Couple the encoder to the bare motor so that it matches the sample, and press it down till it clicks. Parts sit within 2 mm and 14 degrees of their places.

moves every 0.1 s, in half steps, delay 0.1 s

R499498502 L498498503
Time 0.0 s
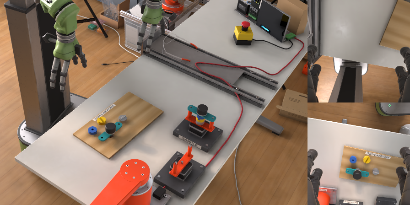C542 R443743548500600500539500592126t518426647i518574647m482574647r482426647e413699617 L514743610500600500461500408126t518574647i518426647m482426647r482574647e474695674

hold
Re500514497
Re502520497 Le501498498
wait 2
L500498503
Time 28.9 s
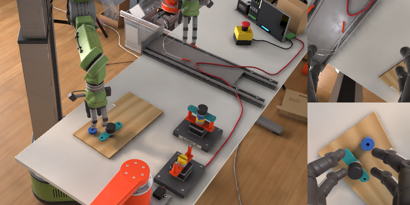C542 R465776529501600500467500594040t518472647i518528647m482528646r482472647e448713604 L549743627500600500511500401126t518574647i518426647m482426647r482574647e483695664

R472526512499508502500
hold
hold
hold
R498520499
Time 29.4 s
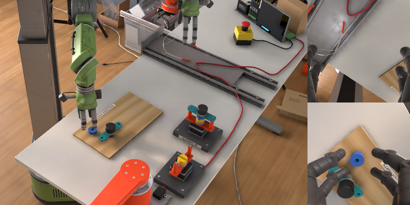C542 R459782532500600500473500596040t518472647i518528647m482528646r482472647e449713608 L549743627500600500511500401126t518574647i518426647m482426647r482574647e483695664

R498542496
R498552496
R498546496
R497530500
hold
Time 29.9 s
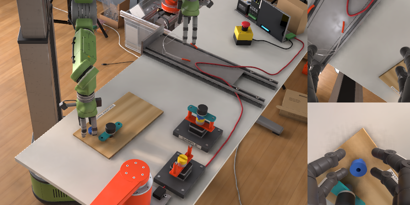C542 R459792531500600501473499596040t518472647i518528647m482528646r482472647e450716606 L549743627500600500511500401126t518574647i518426647m482426647r482574647e483695664

hold
hold
Rt500505500i500495500m500496500r500505500
hold
Rt500505500i500495500m500496500r500505500
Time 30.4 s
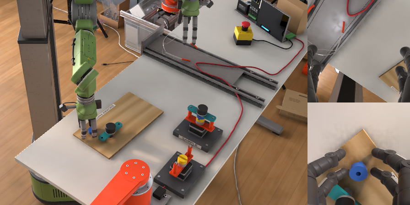C542 R459793531500600500473500596035t518475647i518526647m482526646r482474647e450716606 L549743627500600500511500401126t518574647i518426647m482426647r482574647e483695664

Rt500503500i500496500m500496500r500504500
Rt500502499i500497499r500504499
Rt500506498i500491497m500491498r500510497
R494498508t500511496i500485495m500484495r500517494
R486494520t500511496i500484494m500481493r500519493
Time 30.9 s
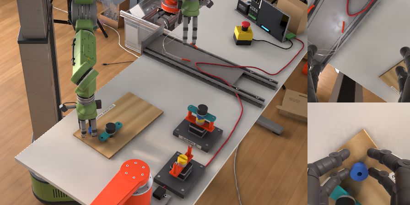C542 R459793531500600500473500596023t518480646i518519645m482523646r482478646e450716606 L549743627500600500511500401126t518574647i518426647m482426647r482574647e483695664

R480496525t500495502i500506502m500498500r500500501
R481500523i500512505
R488502516t500487503i500517504m500504500r500495500
R494502508t500490501i500512502m500506500r500493499
Rm500507500r500493499
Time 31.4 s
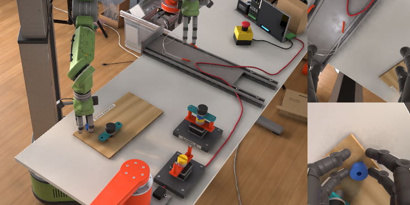C542 R456793536500600500473500596025t518479646i518520646m482523647r482477647e450715611 L549743628500600500511500401126t518574647i518426647m482426647r482574647e483695664

Rm500503500r500497500
hold
Rr500501500
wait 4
R497500500
hold
hold
hold
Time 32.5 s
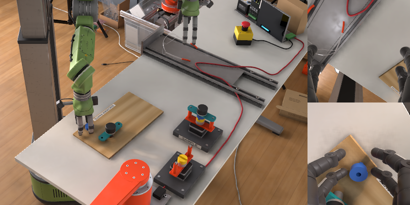C542 R455793536500600500473500596039t518472647i518528647m482529647r482472646e450715611 L549743627500600500511500401126t518574647i518426647m482426647r482574647e483695664

R501498498500486500500
R501498496499472502500
R501498496499464502500
R501498496500462500500e500494493
R502498497501462498500
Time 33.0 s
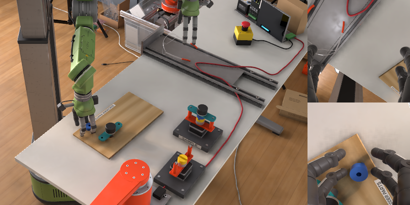C542 R456793535499600500452500588039t518472647i518528647m482529647r482472646e450714610 L549743627500600500511500401126t518574647i518426647m482426647r482574647e483695664

R502498497500464500500
R501500498500464500500
R501500498500464500500
R502498497500464500500
R502498497500464500500
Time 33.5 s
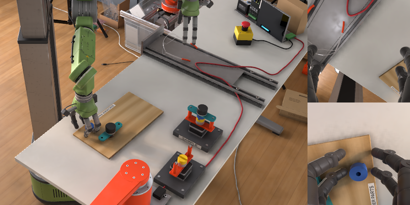C542 R457793534499600500428499570039t518472647i518528647m482529647r482472646e450714609 L549743627500600500511500401126t518574647i518426647m482426647r482574647e483694664

R502498497498462499500
R503500500500462497500
R503500500500464500500
R503498500500464500500
R504498498500464500500
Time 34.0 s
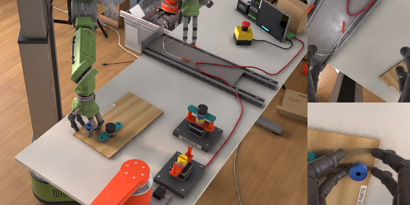C542 R458793533499600500410499543039t518472647i518528647m482529647r482472646e450714608 L549743627500600500511500401126t518574647i518426647m482426647r482574647e483694664

R503498500500464500500
R503498500500464500500
R504500501500466500500
R502500501500478500500
hold
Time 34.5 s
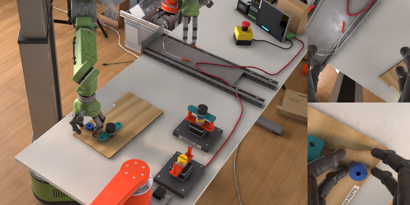C542 R459793532499600500401499511039t518472647i518528647m482529647r482472646e449713607 L549743627500600500511500401126t518574647i518426647m482426647r482574647e483694664

hold
hold
Rt500505500i500494500m500495500r500505500
hold
Rt500505500i500494500m500495500r500505500
Rt500501500i500498500m500499500r500501500
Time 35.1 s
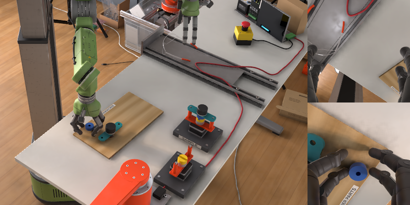C542 R459793532499600500401499511029t518477647i518522647m482524647r482476647e449713607 L549743627500600500511500401126t518574647i518426647m482426647r482574647e483694664

Rt500505499i500493498m500493499r500507499
Rt500509497i500486495m500487496r500514496
R500484500t500513495i500481492m500480493r500520493
R503458500500502500500t500497501i500505502m500499500r500501500
R516436492500506500500
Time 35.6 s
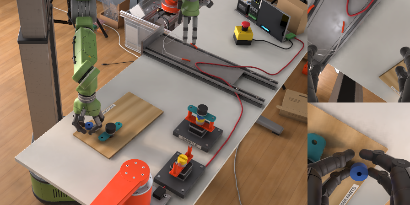C542 R460789532499600500401499512005t518487643i518508642m482522646r482478646e449713607 L549743627500600500511500401126t518574647i518426647m482426647r482574647e483694664

R537426479501512498500m500498500
R557426464501514498500m500497500r500502500
R571434455500514500500i500502500r500503500
R579446451500514500500m500496500
R586454448501516498500r500504499
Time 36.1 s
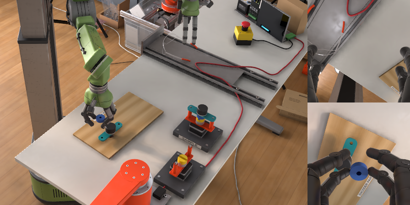C542 R474773523499600500403499523025t518479646i518520647m482523647r482477647e449711596 L549743627500600500511500401126t518574647i518426647m482426647r482574647e483694664

R586460448501516498500m500496499
R586464448501514498500r500505499
R587468449500514497500m500495498
R589472448500514497500
R589476448500516497500r500506498
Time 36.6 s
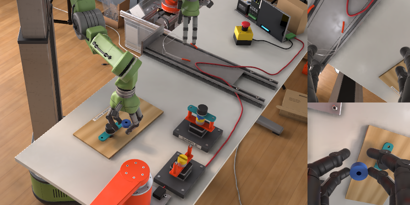C542 R495765510499600500406499535025t518479646i518520646m482522647r482477647e457710579 L549743627500600500511500401126t518574647i518426647m482426647r482574647e483694664

R590478446498516499500
R590482446498514499500m500495498
R590486446500514497500m500494498r500506498
R590490446500514497500
R590492446498514499500r500507498
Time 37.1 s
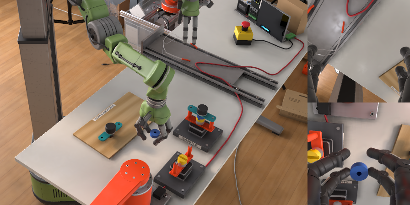C542 R522761495499600501412499548025t518479646i518520646m482522647r482478647e476703556 L549743627500600500511500401126t518574647i518426647m482426647r482574647e483694665

R589502448498514499500m500493498
R583516448498516496500
R564532462498512496500
R530544482m500492498
R505540496497502498500r500508498
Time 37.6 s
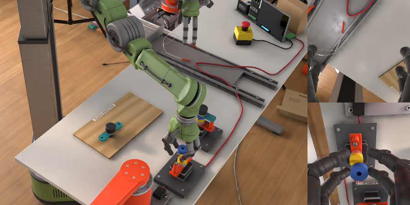C542 R540767484499600502418498557025t518479646i518521646m482522647r482478647e491693542 L549743627500600500511500401126t518574647i518426647m482426647r482574647e482695665

R494522501
R495504504m500492498
hold
Rm500491498
Rr500509498
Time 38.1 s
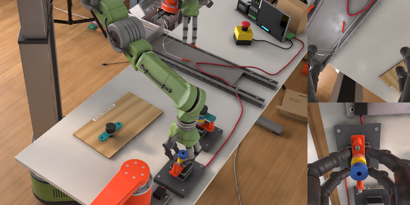C542 R540769484500600500418500557025t518479646i518521646m482522647r482478647e491694542 L549743627500600500511500401126t518574647i518426647m482426647r482574647e482694665

R497500500
R497502500501500498500
R496504502
R496504502m500490497
R498504503r500510497
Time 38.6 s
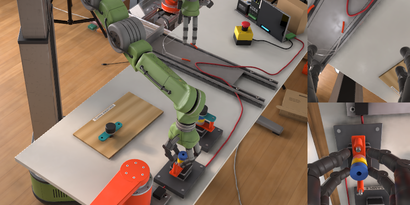C542 R540771483500600501418500557025t518479646i518521646m482522647r482478647e491694542 L549743627500600500511500401126t518574647i518426647m482426647r482574647e482694665

R498504503
R498506503
hold
hold
Rm500489497
Rr500511496
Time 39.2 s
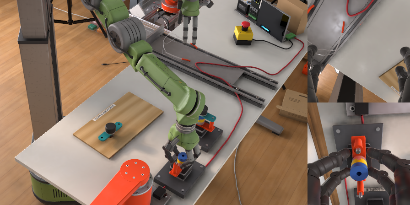C542 R540772484500600501418500557025t518479646i518521646m482522647r482478647e491694542 L549743627500600500511500401126t518574647i518426647m482426647r482574647e482694665

hold
hold
hold
R496496502
hold
Rm500488496
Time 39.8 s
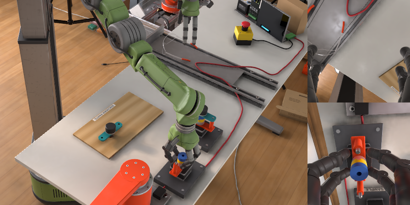C542 R540772483500600501418500557025t518479646i518521646m482522647r482479647e491694542 L549743627500600500511500401126t518574647i518426647m482426647r482574647e482694665

hold
Rr500512496
R498496503
R498496503499500502500m500488496
R498496506500500503500t500494500i500506500m500494497r500505497
Rt500493500i500507500m500497497r500503497
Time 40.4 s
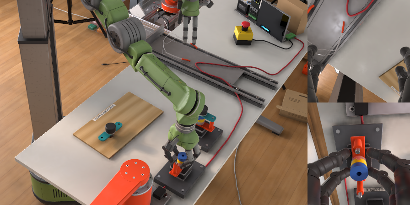C542 R540772484499600500418499557026t518479646i518521646m482522647r482478646e491694542 L549743627500600500511500401126t518574647i518426647m482426647r482574647e482694665

R498496503i500506500m500498497r500502498
Rm500499498r500502499
Rm500499499r500501499
Rm500500501r500499500
Rm500501501
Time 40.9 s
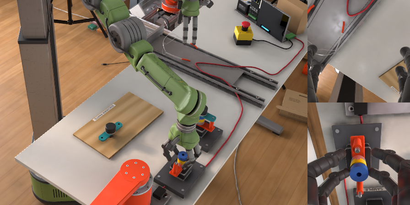C542 R540772484499600501418498557039t518473646i518527647m482523644r482477645e492693542 L549743627500600500511500401126t518574647i518426647m482426647r482574647e482694665

Rm500502501r500498501
Rm500503501r500497501
Rm500504501r500496501
Rr500497501
hold
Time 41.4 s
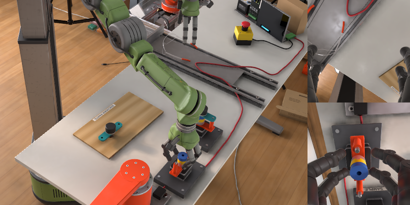C542 R540772484499600501418498557039t518473646i518528647m482526646r482474646e492693542 L549743627500600500511500401126t518574647i518426647m482426647r482574647e482694665

hold
R498484503
R498460503
R484444513t500501500i500497500m500498500r500503500
R457444533t500506499i500491498m500491498r500509498
R431460552500502500500t500502500i500497500m500497500r500503500
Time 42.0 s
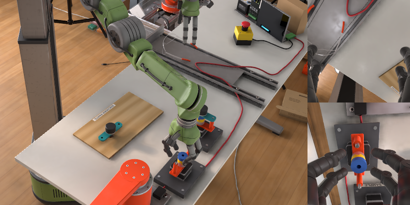C542 R538764485499600501418499557037t518473646i518526646m482527646r482474647e487696546 L549743627500600500511500401126t518574647i518426647m482426647r482574647e482694665

R417480562i500502500m500501500r500499500
R414496566t500498501i500504501m500504501r500496501
R413504568502502501500
R414510566
R412514565
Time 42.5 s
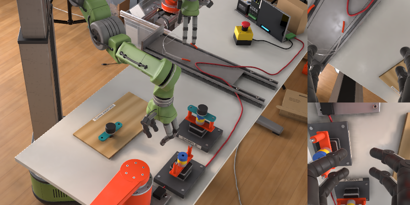C542 R518760501500600499419501559036t518474647i518526647m482526646r482474647e470707565 L549743627500600500511500401126t518574647i518426647m482426647r482574647e483694665

R414518566502502501500
R414520566
R414522566
R415526565500502503500
R416532563
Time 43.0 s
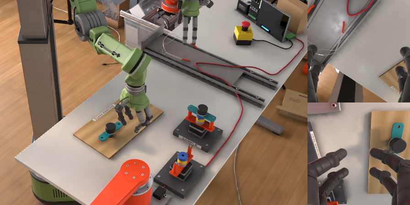C542 R497765518501600500420501560036t518474647i518526647m482526646r482474647e454712585 L549743627500600500511500401126t518574647i518426647m482426647r482574647e483694665

R420538561
R434540551500502500500
R453542538
R473532520
R487516508
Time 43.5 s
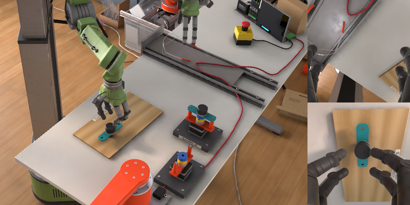C542 R481775530500600500421501561036t518474647i518526647m482526646r482474647e447713600 L549743628500600500511500401126t518574647i518426647m482426647r482574647e483694664

hold
hold
hold
R500520500
R501542498
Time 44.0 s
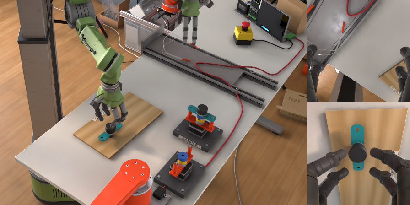C542 R480777530500600500421500561036t518474647i518526647m482526646r482474647e446714600 L549743627500600500511500401126t518574647i518426647m482426647r482574647e483694664

R501552498
R498544499500500500500
R497526500
hold
hold
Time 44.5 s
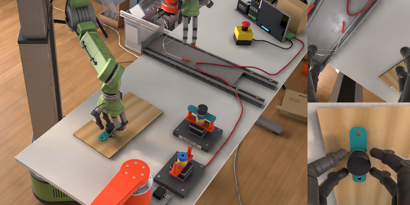C542 R480787530500600500421500561036t518474647i518526647m482526646r482474647e447716599 L549743627500600500511500401126t518574647i518426647m482426647r482574647e483694664

R498498503
Rt500503500i500497500m500497500r500503500
Rt500505500i500495500m500495500r500505500
Rt500505500i500495500r500505500
Rt500505500i500495500m500495500r500505500
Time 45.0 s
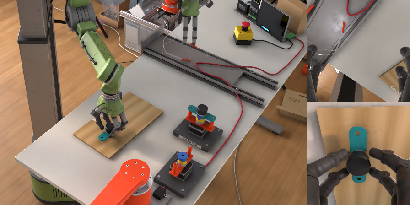C542 R480787530500600500421500561031t518477647i518524647m482524646r482476647e447716599 L549743627500600500511500401126t518574647i518426647m482426647r482574647e483694664

Rt500505500i500495500m500495500r500505500
Rt500505500i500495500m500495500r500505500
Rt500501500i500499500m500495500r500505500
Rt500502500i500499500m500499500r500501500
Rt500511496i500485495m500487495r500513495
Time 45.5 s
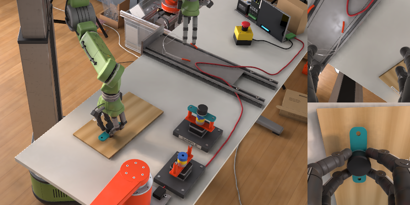C542 R480787530500600500421500561021t518482647i518519647m482518647r482482647e447716599 L549743627500600500511500401126t518574647i518426647m482426647r482574647e483694664

Rt500519492i500475489m500477489r500524489
R499494502t500519491i500474487m500475488r500524488
R501472498i500475488m500477489r500522489
R509446494i500476489m500478490
R532432479500498500500t499517492i500475488m500476489r500523489
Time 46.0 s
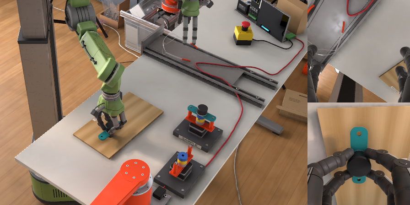C542 R480785530500600500421500561014t519486646i518516646m482515645r482486646e447715599 L549743627500600500511500401126t518574647i518426647m482426647r482574647e483694664

R555432463
R575438450500498500500t499519491i500471486m500473487r500527487
R581446445500498500500t499521489i500468483m500470484r500530484
R584452444501498498500t499522489i500467482m500469483r500531483
R584454444501496498500
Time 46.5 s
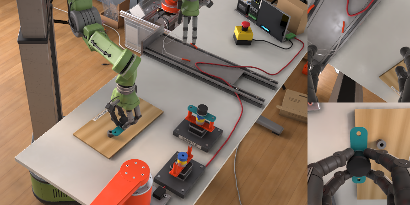C542 R495769520499600500420500560013t519486646i518515646m482514645r482486646e454713585 L549743627500600500511500401126t518574647i518426647m482426647r482574647e483694664

R584456444
R583460446
R584464444498498499500
R586466444
R588470442498498499500
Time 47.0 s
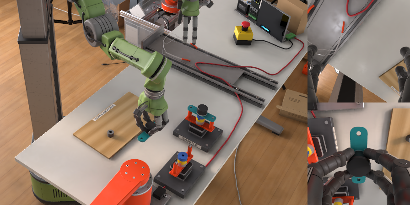C542 R517760505499600500418499558013t520486646i518515646m482514645r482486645e471707565 L549743627500600500511500401126t518574647i518426647m482426647r482574647e483694665

R588476442500496497500
R585490442
R579506448
R550526467
R518540488497498498500
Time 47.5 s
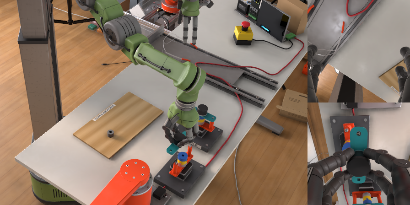C542 R542757489499600501417498556013t520486646i518515646m482514645r482486645e491693545 L549743627500600500511500401126t518574647i518426647m482426647r482574647e482695665

R497532500
R495512504
hold
hold
hold
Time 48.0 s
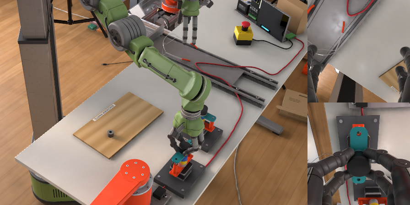C542 R543762488500600500417500555013t520486646i518515646m482514645r482486645e491694545 L549743627500600500511500401126t518574647i518426647m482426647r482574647e482695665

hold
R497498500t498522489i501468482m501470483r501531482
R496498502
R496498502i501468482m501470483r501531483
Ri501468482m501469483r501531483
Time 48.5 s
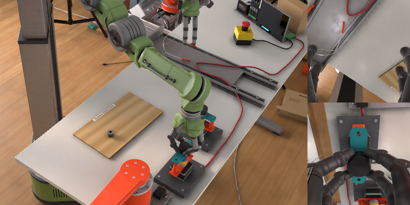C542 R543763488500600500417500555013t519486646i518515646m482514645r482486645e491695546 L549743627500600500511500401126t518574647i518426647m482426647r482574647e482695665

Ri501468482m501469483r501531483
Ri501468482m501469483r501531483
R499500502i501468482m501470483r501531483
R498502503500498500500i501468482m501470483r501531483
R498504503500496500500i501468482m501469483r501531483
R498504503i502468482m502469483r502531483
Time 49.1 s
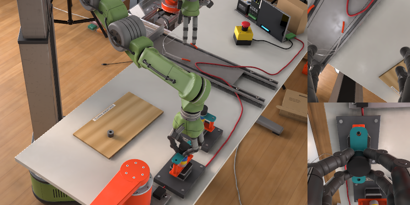C542 R543764488500600500416500554013t519486646i518515646m482514645r482486645e491695545 L549743627500600500511500401126t518574647i518426647m482426647r482574647e482694665

R498504503i502468482m502469483r502531483
R496504502500500500500i502468482m502470483r502531483
R497504500i502468482m502469483r502531483
R497504500i502468482m502470483r502531483
R498504503i502467482m502469483r502531483
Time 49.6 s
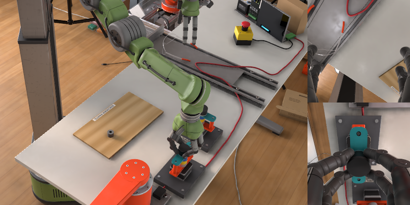C542 R543766488499600500416499554013t519486646i518515646m482514645r482486645e491695545 L549743627500600500511500401126t518574647i518426647m482426647r482574647e482694665

Ri502467482m502469483r502531483
Ri502467482m502469483r502531483
Ri502468482m502470483r502531483
Ri502468482m502470483r502531483
Ri502467482m502469483r502531483
Ri502467482m502469483r502531483
R496504502i502467482m502469483r502531483
R496510502i502467482m502470483r502531483
R496516502i502467482m502469483r502531483
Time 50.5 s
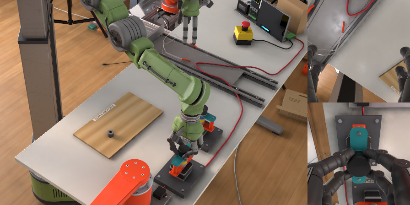C542 R543766488500600500416500554013t519486646i518515646m482514645r482486645e491695545 L549743628500600500511500401126t518574647i518426647m482426647r482574647e482694665

R496522502i502467482m502469483r502531483
R496526502i502468482m502469483r502531483
R496532502
R498534503
R496534502
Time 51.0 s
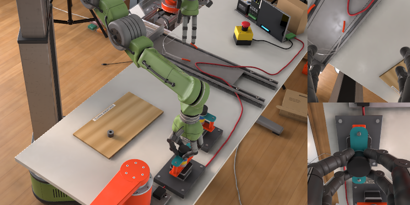C542 R543767488500600499416500554013t519486645i518516645m482515645r482486645e492694544 L548743628500600500511500401126t518574647i518426647m482426647r482574647e483694664

R496536502
hold
hold
R496524502
R496512502
R496502502
